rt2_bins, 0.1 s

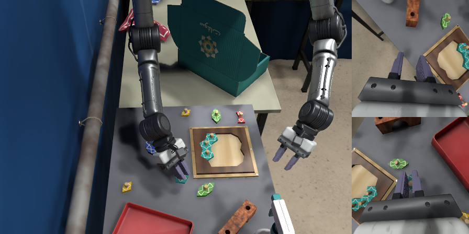R 494 -113 90, 49 47 -74, 69 -72 0, 11. L 484 201 123, 42 -48 -77, -75 -66 0, 32. Base. Camera 1063 -152 997, -66 2 -75, 3 100 0

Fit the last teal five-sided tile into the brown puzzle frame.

0 118 144 128 127 129 134 255 128 128 128 128 128 128 168 128 128 128
